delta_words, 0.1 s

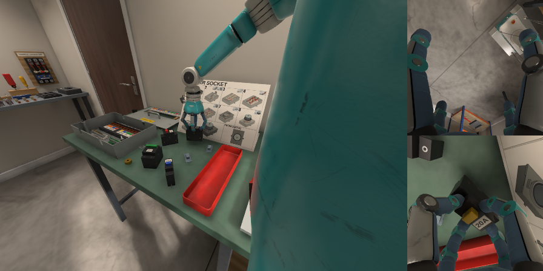R -42 277 552, -1 100 0, 99 1 -11, 41, tips 0 -27 122, 15 0 122, 0 28 122, -16 0 123. L -470 -79 -70, 0 100 0, 50 0 87, 126, tips 0 73 123, 73 0 123, 0 -73 123, -73 0 123. Base. Head -60 30. Camera 368, 0 50 87, 100 0 0

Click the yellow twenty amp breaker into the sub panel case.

R left 4 up 52 near 2 cw 2 close 15t500533478i458500458m500456467r543500456 L near 1 B500500500 E500500
